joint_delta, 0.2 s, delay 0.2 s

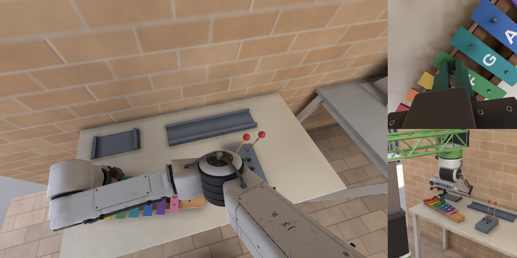R joints -21 51 -88 88 47 -99 150, 597 457 852, 12 -11 -99, -66 -75 0, 13. Torso joints 517. Base. Camera 509 198 1422, 51 3 -86, 5 -100 0

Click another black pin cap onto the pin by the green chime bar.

R500501501501501499500512 B500500500
